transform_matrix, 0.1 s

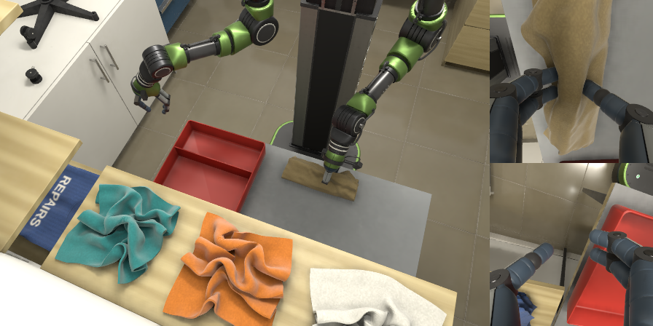R 371 -498 166, 0 0 -100, -38 93 0, 40, tips 0 -29 145, 12 28 146, -12 28 146. L 356 135 53, 2 0 -100, 99 -11 2, 22, tips 0 19 144, 12 -20 146, -12 -21 146. Base. Camera 951 163 1183, -42 -24 -88, -38 92 -8
right matrix: -0.926 -0.378 -0.004 0.371 -0.378 0.926 -0.001 -0.498 0.004 0.000 -1.000 0.166; gripper: 0.040; thumb: 0.000 -0.029 0.145; index: 0.012 0.028 0.146; middle: -0.012 0.028 0.146
left matrix: 0.113 0.993 0.022 0.356 0.994 -0.113 0.003 0.135 0.005 0.021 -1.000 0.053; gripper: 0.022; thumb: 0.000 0.019 0.144; index: 0.012 -0.020 0.146; middle: -0.012 -0.021 0.146
base: 0.000 0.000 0.000

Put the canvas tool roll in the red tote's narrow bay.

right matrix: -0.926 -0.378 -0.004 0.371 -0.378 0.926 0.000 -0.498 0.004 0.001 -1.000 0.166
left matrix: 0.113 0.994 0.012 0.360 0.994 -0.113 0.001 0.135 0.002 0.012 -1.000 0.058; gripper: 0.007; thumb: 0.000 0.003 0.138; index: 0.012 -0.007 0.142; middle: -0.012 -0.007 0.142
